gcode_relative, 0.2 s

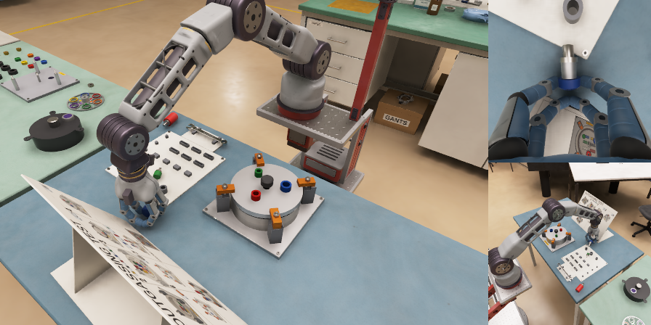R 976 -39 21, -3 -2 -100, -46 89 0, 27, tips 18 -21 146, 18 21 146, -18 5 145, -18 -5 145. Base. Camera 1277 475 665, -62 -45 -64, -60 80 2

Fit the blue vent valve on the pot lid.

G91 G1 X-0.1 Y0.0 Z24.9 A0.0 B0.0 C-0.5 S12.2
